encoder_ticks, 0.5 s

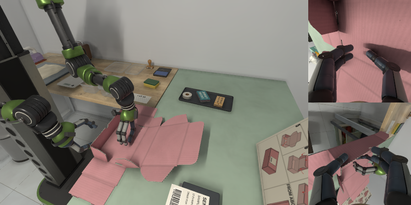R joints -11 -22 122 0 -79 -79, 388 -70 87, 26 70 -67, -24 72 65, 55, tips 0 -37 146, 12 35 146, -12 35 146. L joints -21 9 87 -7 -92 -69, 512 -7 32, 9 -57 -82, 7 82 -56, 30, tips 0 24 146, 12 -23 146, -12 -23 146. Torso joints 701. Base. Camera 818 -402 588, -31 74 -59, 93 36 -4
1919,1798,3435,2049,1151,1149,55,0,-37,146,12,35,146,-12,35,146,1805,2145,3040,1963,1004,1260,30,0,24,146,12,-23,146,-12,-23,146,701,0,0,2048

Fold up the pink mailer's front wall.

1955,1762,3446,2064,1175,1118,57,0,-38,146,12,38,146,-12,38,146,1805,2143,3029,1967,1013,1263,47,0,41,148,12,-23,146,-12,-23,146,701,0,0,2048
